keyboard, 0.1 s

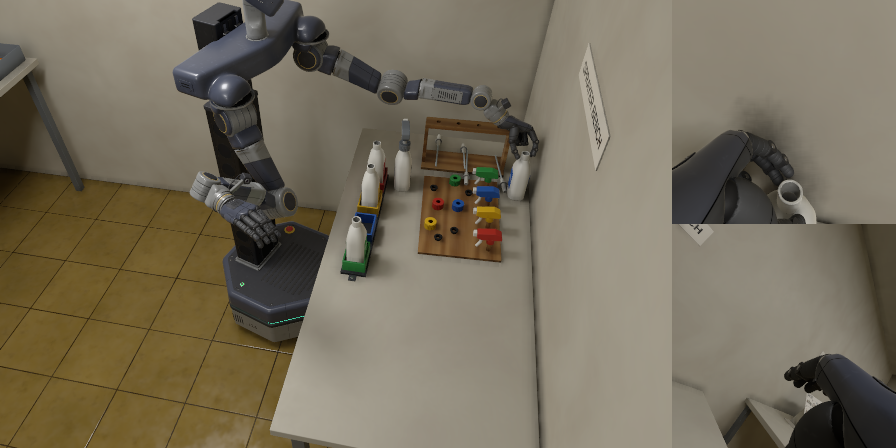R -200 1022 971, 54 65 -54, 46 -76 -46, 96, tips 15 -12 123, 21 106 124, 4 106 125, -13 107 122, -28 104 102. L 597 1156 1469, 16 77 -62, -97 -1 -26, 37, tips 15 -21 124, 24 -73 126, 7 -73 126, -10 -40 66, -21 -39 59. Base. Camera 1331, -2 71 71, 100 3 0

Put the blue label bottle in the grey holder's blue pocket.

-
